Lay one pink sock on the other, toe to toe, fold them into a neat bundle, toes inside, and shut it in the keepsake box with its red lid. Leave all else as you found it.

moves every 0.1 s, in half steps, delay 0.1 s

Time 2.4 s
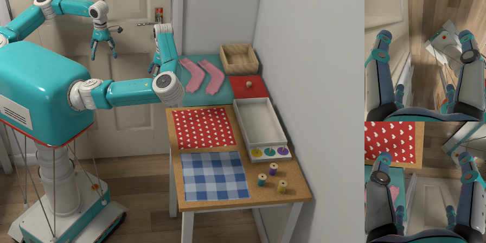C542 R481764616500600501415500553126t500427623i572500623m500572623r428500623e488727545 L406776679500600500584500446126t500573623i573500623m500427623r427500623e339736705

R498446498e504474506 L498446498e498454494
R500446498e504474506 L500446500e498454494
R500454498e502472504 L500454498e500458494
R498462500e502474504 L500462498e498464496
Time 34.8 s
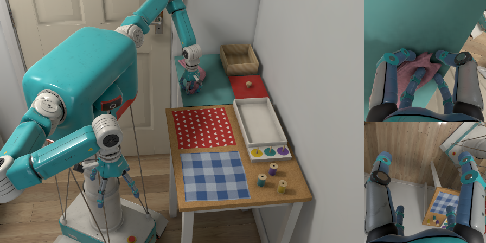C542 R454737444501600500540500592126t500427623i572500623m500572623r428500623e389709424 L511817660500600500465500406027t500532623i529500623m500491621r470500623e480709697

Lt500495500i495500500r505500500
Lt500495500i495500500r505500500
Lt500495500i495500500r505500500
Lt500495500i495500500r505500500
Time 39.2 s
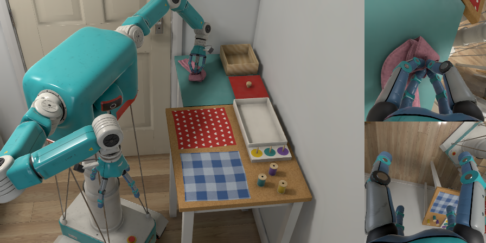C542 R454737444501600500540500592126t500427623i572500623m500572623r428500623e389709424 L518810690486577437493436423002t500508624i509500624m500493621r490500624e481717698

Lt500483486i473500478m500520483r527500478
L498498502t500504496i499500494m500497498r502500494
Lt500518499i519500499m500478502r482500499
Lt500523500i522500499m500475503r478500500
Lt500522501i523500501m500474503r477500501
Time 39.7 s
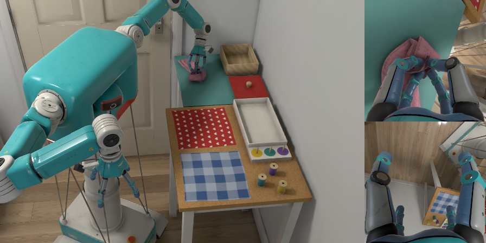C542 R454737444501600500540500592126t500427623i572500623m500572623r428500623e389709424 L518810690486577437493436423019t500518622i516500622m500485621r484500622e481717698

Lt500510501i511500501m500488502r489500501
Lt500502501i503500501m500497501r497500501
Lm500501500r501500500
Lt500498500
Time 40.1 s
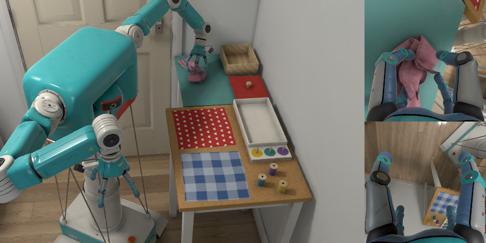C542 R454737444501600500540500592126t500427623i572500623m500572623r428500623e389709424 L518810690486577437493436423050t500532623i531500623m500468623r468500623e481717698

hold
hold
hold
L500496502
hold
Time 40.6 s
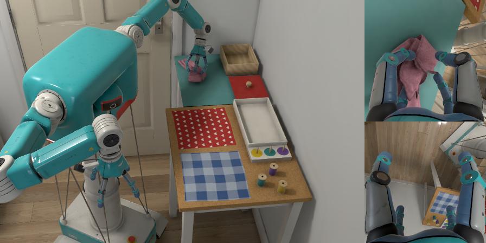C542 R454737444501600500540500592126t500427623i572500623m500572623r428500623e389709424 L518810690486577437493436423048t500531623i531500623m500469623r469500623e481717698

hold
L500498502502500500500
L500498506514500499500
L501496510526500496500
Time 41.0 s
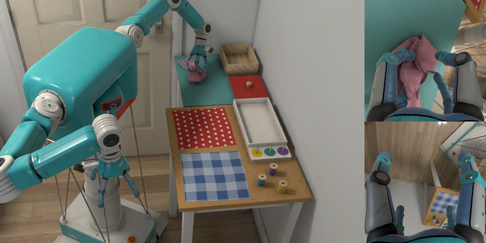C542 R454737444501600500540500592126t500427623i572500623m500572623r428500623e389709424 L518811691487580441493440420048t500531623i531500623m500469623r469500623e481715698

L501494514533500491500
L501496516535500491500
L503496514536500493500
L503496514536500493500
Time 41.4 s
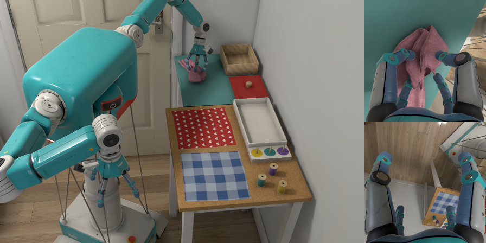C542 R454737444501600500540500592126t500427623i572500623m500572623r428500623e389709424 L519810695491593463491463408048t500531623i531500623m500469623r469500623e477707698

L503496516533500491500
L504496522533500491500
L507498536532500493500
L510498549528498494500
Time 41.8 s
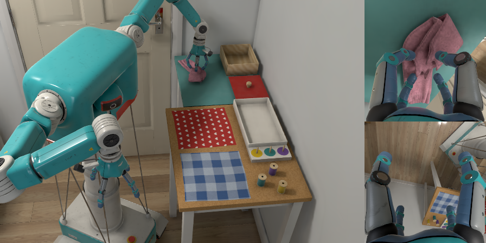C542 R454737444501600500540500592126t500427623i572500623m500572623r428500623e389709424 L520810700497599488489487401048t500531623i531500623m500469623r469500623e475702698

L502496550522492494500
L489490543516482497500
L477482534508472499500
L470478528502468500500e478482502
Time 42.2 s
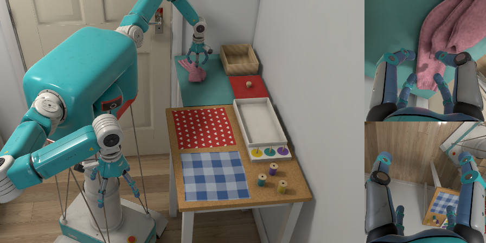C542 R454737444501600500540500592126t500427623i572500623m500572623r428500623e389709424 L519809709500600499499499400048t500531623i531500623m500469623r469500623e474701698

L470476525500466500500
L470476523500464500500
L466476527500464500500
L468478525500464500500
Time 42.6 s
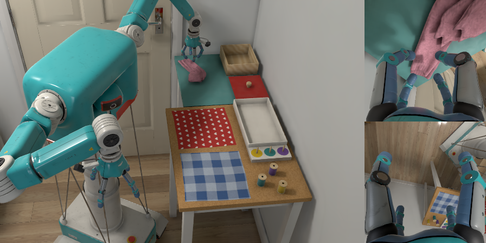C542 R454737444501600500540500592126t500427623i572500623m500572623r428500623e389709424 L512804716500600500528500404048t500531623i531500623m500469623r469500623e468695697

L470478525500464500500
L470476525500464500500
L472478522500466500500
L474482520500472500500
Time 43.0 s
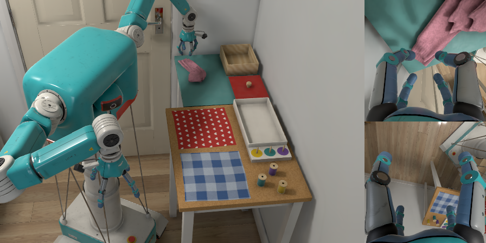C542 R454737444501600500540500592126t500427623i572500623m500572623r428500623e389709424 L506800720500600500551500414048t500531623i531500623m500469623r469500623e465692697

L485488511500484500500
L494494504
hold
hold
Lt500492500i504500500m500495500r496500500
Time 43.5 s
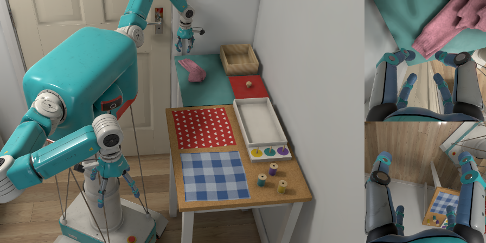C542 R454737444501600500540500592126t500427623i572500623m500572623r428500623e389709424 L503798722500600500559500419048t500531623i531500623m500469623r469500623e464690696

Lt500489502
Lt500489501m500495500
Lt500487499
hold
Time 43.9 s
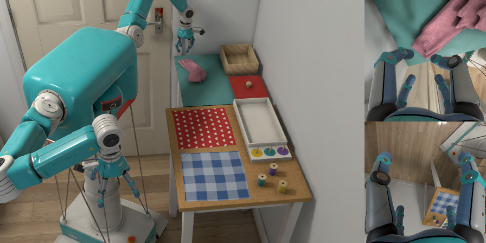C542 R454737444501600500540500592126t500427623i572500623m500572623r428500623e389709424 L503798722500600500559500419041t500518624i534500623m500464623r465500623e464690696

Lt500493499
hold
hold
hold
L500518502
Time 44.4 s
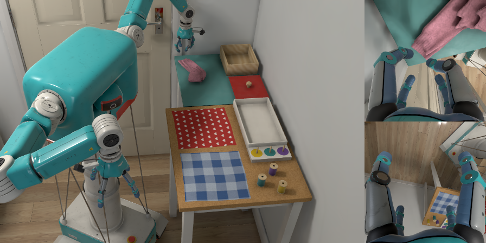C542 R454737444501600500540500592126t500427623i572500623m500572623r428500623e389709424 L503798722500600500559500419035t500511623i535500623m500464623r465500623e464690696

L502540504500502500500
L504556504500504500500
L502562506
L500554504500502500500
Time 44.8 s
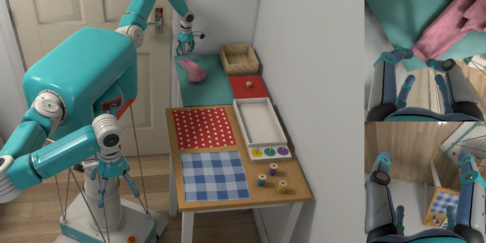C542 R454737444501600500540500592126t500427623i572500623m500572623r428500623e389709424 L504806723500600500558500418035t500511623i535500623m500464623r465500623e467695698

L500540502
L500528500
L498522500
L500512500
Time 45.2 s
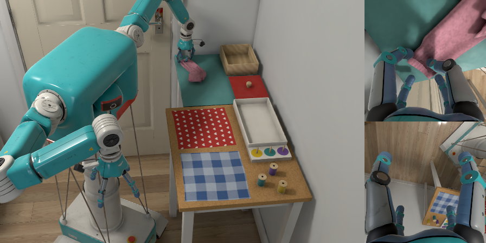C542 R454737444501600500540500592126t500427623i572500623m500572623r428500623e389709424 L504817723500600499557500418034t500511623i535500623m500464623r465500623e473703699

hold
L498504502
hold
hold
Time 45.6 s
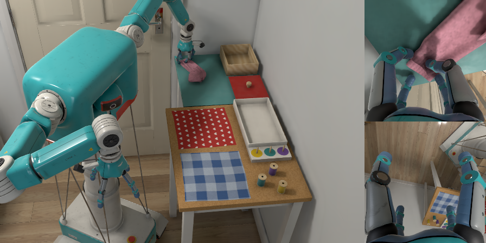C542 R454737444501600500540500592126t500427623i572500623m500572623r428500623e389709424 L504818723500600499557500418033t500510622i535500623m500464623r465500623e473703699

Lt500498501i495500500m500504500r504500500
Lt500497501i494500500m500505500
Lt500497501r505500500
Lt500497501i494500500m500505500r504500500
Lt500497500i494500499m500505500r504500500
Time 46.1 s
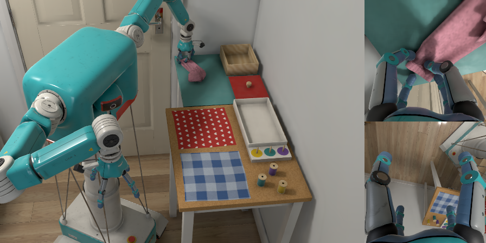C542 R454737444501600500540500592126t500427623i572500623m500572623r428500623e389709424 L504818723500600500557499418026t500506622i530500623m500467623r469500623e473703699

Lt500497500i494500499r504500500
Lt500497501i494500500m500505500r504500500
Lt500498501m500505500r504500500
Lt500497501i496500500r504500500
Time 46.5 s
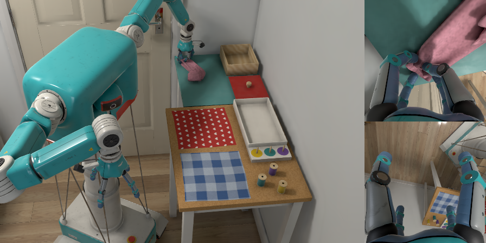C542 R454737444501600500540500592126t500427623i572500623m500572623r428500623e389709424 L504818723500600500557500418015t500501622i523500623m500473623r473500623e473703699

Li495500500m500505500r504500500
Li494500500m500505500r504500500
Lt500502501m500505500r504500500
Lt500502501i494500500m500505500r504500500
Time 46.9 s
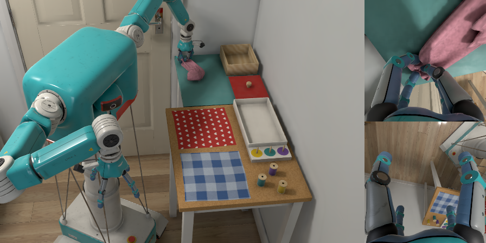C542 R454737444501600500540500592126t500427623i572500623m500572623r428500623e389709424 L504818723500600500557500418007t500497622i519500624m500477623r478500623e473703699

Li494500499m500505500r505500500
Li493500499m500506500r505500500
Li493500499m500506500r505500500
Li493500499m500507499r505500500
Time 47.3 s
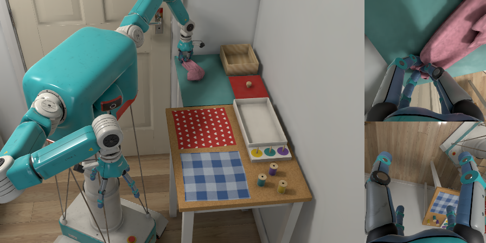C542 R454737444501600500540500592126t500427623i572500623m500572623r428500623e389709424 L504818723500600500557500418004t500498622i516500624m500481624r482500623e473703699

Li497500499m500508499r505500500
Lm500508499r506500500
Lm500504498r507500499
Lm500503498r508500499
Lr508500498
Lt500491494i482500490m500519490r517500490
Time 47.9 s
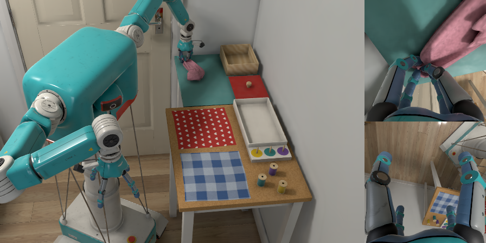C542 R454737444501600500540500592126t500427623i572500623m500572623r428500623e389709424 L504818723500600500557500418000t500498622i514500624m500485624r487500624e473703699

Lt500481487i469500479m500532479r530500478
L500504498t500475478i461500467m500540467r538500466
hold
hold
Li463500469m500539468r537500468
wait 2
L503484488504502502500
L508464477508504505500
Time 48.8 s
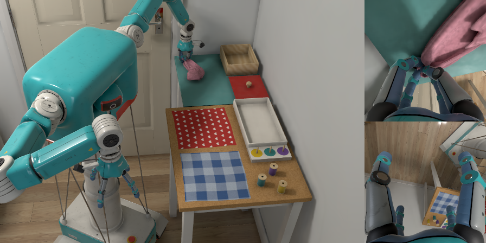C542 R454737444501600500540500592126t500427623i572500623m500572623r428500623e389709424 L504818723500600500557500418000t500497622i513500623m500485624r488500624e473703699

L512448471513506507500
L515444465515508507500
L519450456521510510500
L524460450525512516500
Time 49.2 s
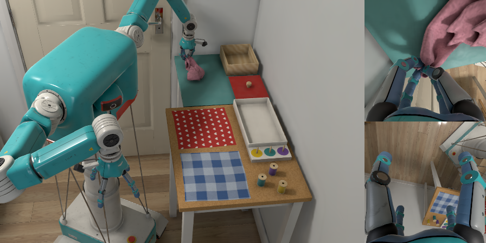C542 R454737444501600500540500592126t500427623i572500623m500572623r428500623e389709424 L507808717496600509553510416000t500496622i513500623m500485624r488500624e469696697

L528468444530512518500
L527476442529512516500
L527488440529512516500
L527498440528510518500
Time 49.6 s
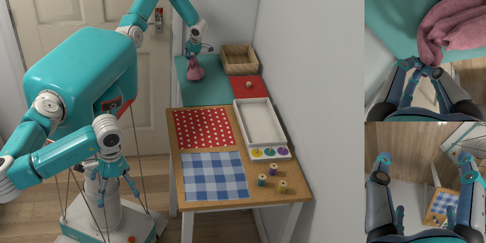C542 R454737444501600500540500592126t500427623i572500623m500572623r428500623e389709424 L512801704485593533541536416000t500496622i513500623m500485624r488500624e474698697

L527508440526510518500t500477479r536500468
L527514442523510516500
L522518448519508514500
L517524457517506513500
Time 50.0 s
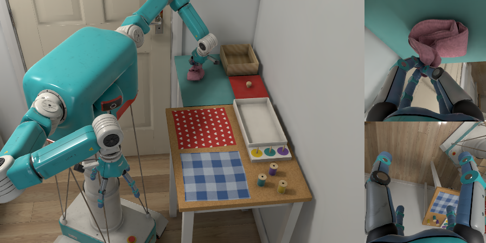C542 R454737444501600500540500592126t500427623i572500623m500572623r428500623e389709424 L519803692477583551529556422000t500496621i512500623m500485624r488500623e485715696

L513524467513504509500
L508522477508504505500
L503512488504502504500
hold
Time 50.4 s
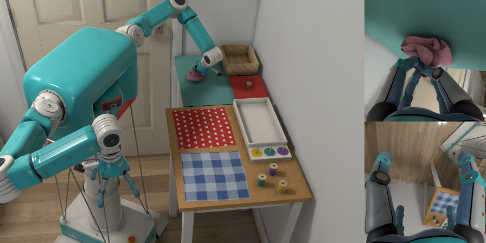C542 R454737444501600500540500592126t500427623i572500623m500572623r428500623e389709424 L521808685474577558523564426000t500496621i512500623m500485624r488500623e491724693

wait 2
Lt500482484i467500473m500536472r532500473
Lt500500495i485500489m500518488r514500489
Lt500522501i509500498m500494498r490500498
Lt500534503i518500500m500484500r481500500
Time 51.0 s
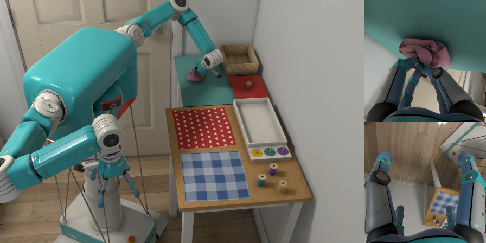C542 R454737444501600500540500592126t500427623i572500623m500572623r428500623e389709424 L521808685473577558522564426000t500496621i513500623m500485623r488500623e491724693

Lt500538505i520500501m500481501r479500501
Lt500522501m500485502r485500502
Lt500506499i506500500m500494500r494500500
Lt500520500i484500495m500516495r516500495
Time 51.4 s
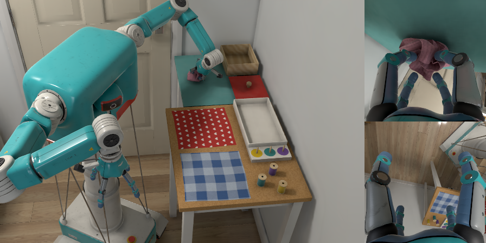C542 R454737444501600500540500592126t500427623i572500623m500572623r428500623e389709424 L521808685473577558522564426050t500533623i531500623m500469623r469500623e491724693

Lt500504500i465500485m500535485r534500485
Lt500495500i502500501m500498501r498500501
Lt500496499i505500503m500495503r495500503
L500498500t500486497i498500501m500503501r503500501
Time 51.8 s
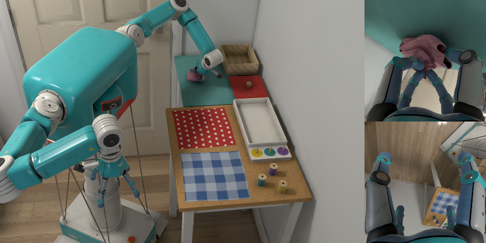C542 R454737444501600500540500592126t500427623i572500623m500572623r428500623e389709424 L521808685473577558522564426037t500536624i515500619m500486619r485500619e491724693

Lt500484494i480500491m500520491r520500491
Lt500489497i484500494m500515494r516500494
Lt500503502i518500504m500482504r482500504
Lm500474506r475500506
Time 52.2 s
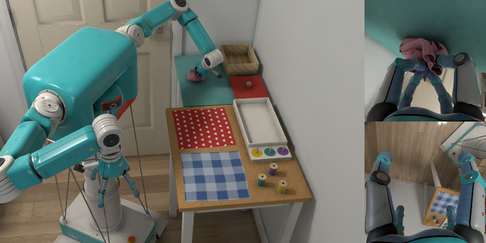C542 R454737444501600500540500592126t500427623i572500623m500572623r428500623e389709424 L521808685473577558522564426018t500523619i506500616m500491618r491500618e491724693

L500498498m500473505r473500505
Li511500502m500488502r489500502
L500498498494500496500m500498500r498500500
L502496494479500492500m500503500r503500500
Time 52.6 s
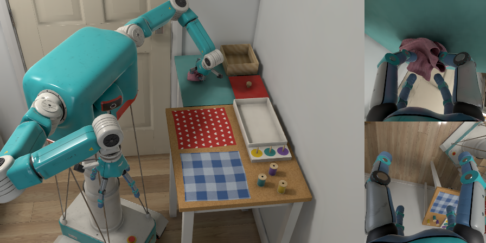C542 R454737444501600500540500592126t500427623i572500623m500572623r428500623e389709424 L522808685474577558523563426051t500530623i529500623m500466624r466500623e491724693

L503494490471500486500
L505494488469500484500
L505496488467500485500
L505496488465500485500
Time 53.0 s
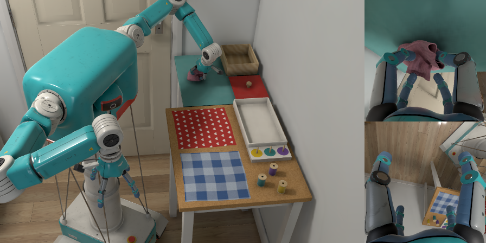C542 R454737444501600500540500592126t500427623i572500623m500572623r428500623e389709424 L523808682482590540528544415048t500530623i530500623m500469623r469500623e485715696

L507496485467500485500
L507496483469500486500
L512498475469500486500
L517500461471500486500
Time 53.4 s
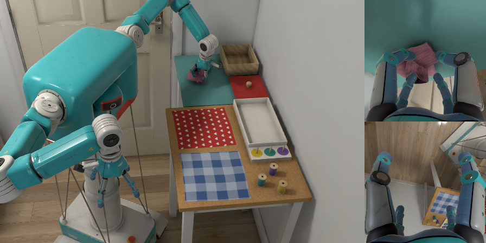C542 R454737444501600500540500592126t500427623i572500623m500572623r428500623e389709424 L524807678491598520531522407048t500530623i530500623m500469623r469500623e481709697

L517488461475502488500
L512468475483502493500
L496452506490504497500
L479450544496506498500
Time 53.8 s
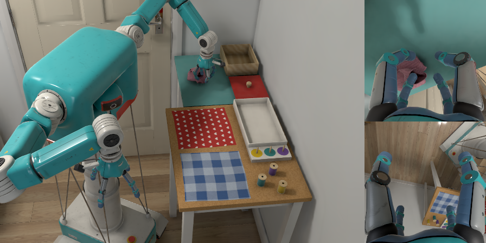C542 R454737444501600500540500592126t500427623i572500623m500572623r428500623e389709424 L528803671499600501531501405048t500530623i530500623m500469623r469500623e477702697

L468458573500506500500
L465470583500506500500e459454495
L468480575500506500500
L476488554
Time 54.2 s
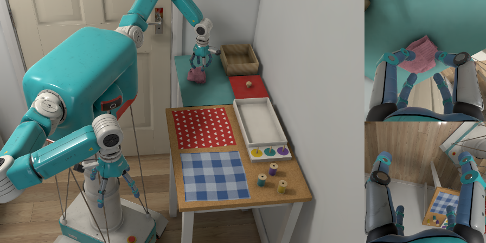C542 R454737444501600500540500592126t500427623i572500623m500572623r428500623e389709424 L521796686500600500527500404048t500530623i530500623m500469623r469500623e469691695

L485494533500502500500
hold
hold
hold
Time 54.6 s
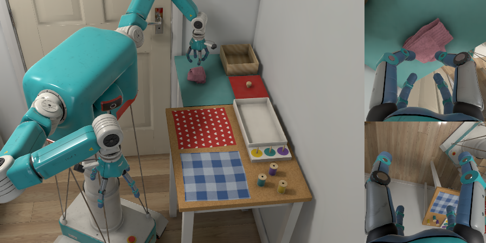C542 R454737444501600500540500592126t500427623i572500623m500572623r428500623e389709424 L519795692500600500525500403048t500530623i530500623m500469623r469500623e467690695

hold
Lt500509500i511500500m500489500r489500500
Lt500526501i516500502m500484502r484500502
Lt500519501i516500501m500484501r484500501
Lt500513501i516500500m500484500r484500500
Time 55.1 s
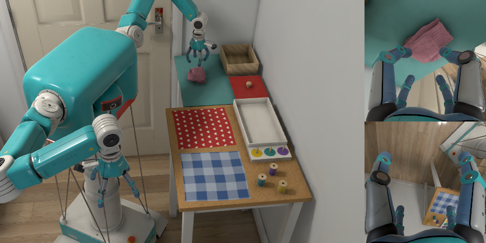C542 R454737444501600500540500592126t500427623i572500623m500572623r428500623e389709424 L519795692500600500525500403073t500545624i541500624m500459625r459500625e467690695

Lt500507501i516500499m500487500r484500499
Lt500506501i514500499m500489500r485500499
Lt500507501i511500499m500492500r488500499
Lt500507500i508500499m500493500r492500499
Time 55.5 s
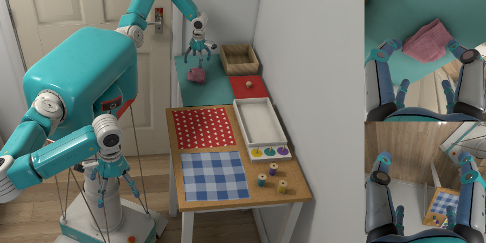C542 R454737444501600500540500592126t500427623i572500623m500572623r428500623e389709424 L519795692500600500525500403101t500557626i559500624m500443625r440500624e467690695

Lt500508500m500494500
Lt500508499m500494500
Lt500508498m500494499
Lt500508498i501500500m500494499
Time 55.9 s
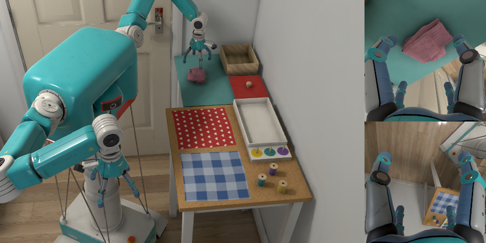C542 R454737444501600500540500592126t500427623i572500623m500572623r428500623e389709424 L519795692500600500525500403118t500567625i564500623m500436625r436500623e467690695

L500500500m500494499
L501514492m500495499
L503534484m500495499
L503550482
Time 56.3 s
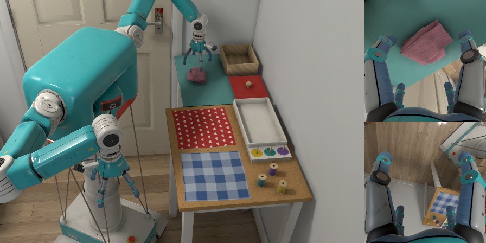C542 R454737444501600500540500592126t500427623i572500623m500572623r428500623e389709424 L519797690500600500525500403126t500573623i564500623m500430624r436500623e468691695

L503558484
L501558492
L500554498
L498544500
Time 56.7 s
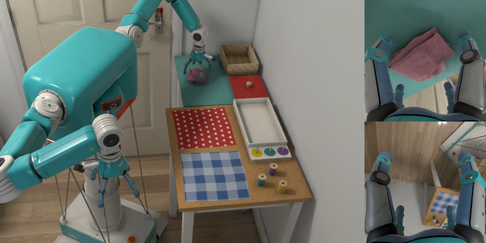C542 R454737444501600500540500592126t500427623i572500623m500572623r428500623e389709424 L520810688500600500525500403126t500573623i564500623m500427623r436500623e474699697

L498532500
L498516502
L498504500
hold
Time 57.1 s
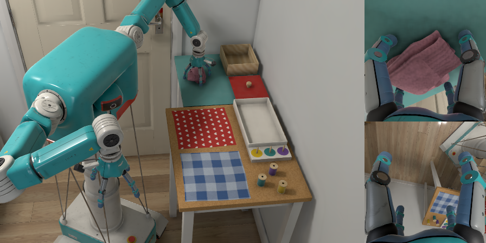C542 R454737444501600500540500592126t500427623i572500623m500572623r428500623e389709424 L520816688500600500525500403126t500573623i564500623m500427623r436500623e477705698

hold
Lt500496499i492500500m500501499r507500500
Lt500498499i483500502r517500502
Lt500497499i484500502m500502500
Lt500494501i490500503m500505501r511500503
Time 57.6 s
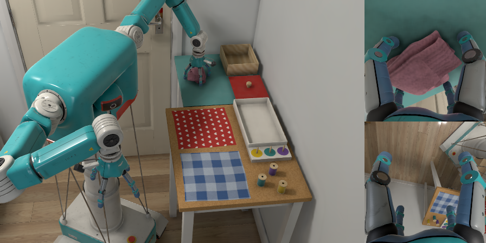C542 R454737444501600500540500592126t500427623i572500623m500572623r428500623e389709424 L520816688500600500525500403126t500570623i555500624m500429623r445500624e477705698

Lt500493501i492500502m500506501r510500502
Lt500493501i491500502r510500502
Lt500492500i489500501m500505500r511500501
Li489500501m500505500r512500501
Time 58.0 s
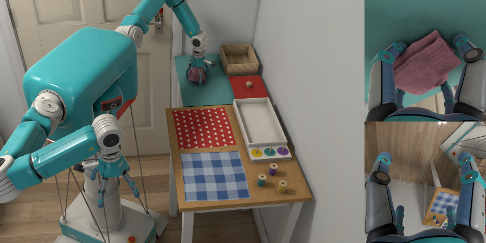C542 R454737444501600500540500592126t500427623i572500623m500572623r428500623e389709424 L520816688500600500525500403115t500562624i544500626m500434624r457500627e477705698

Li489500501m500505500r512500500
Li489500500m500505500r512500500
Li488500500r512500499
Li488500499r512500499
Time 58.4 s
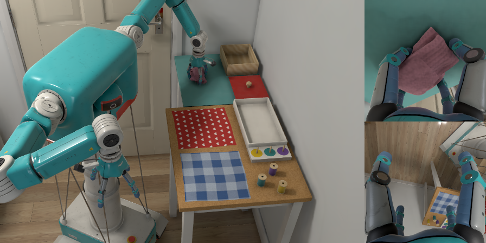C542 R454737444501600500540500592126t500427623i572500623m500572623r428500623e389709424 L520816688500600500525500403104t500558624i532500627m500440624r470500627e477705698

Li488500498r512500498
Li494500498r506500498
Li490500499r511500498
Li489500498r512500497
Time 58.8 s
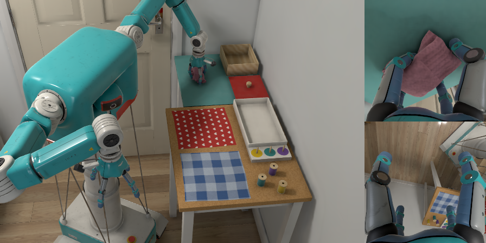C542 R454737444501600500540500592126t500427623i572500623m500572623r428500623e389709424 L520816688500600500525500403103t500558623i521500626m500441624r481500626e477705698

Li489500497r511500497
Li487500496r511500496
Li489500496
Lr507500497
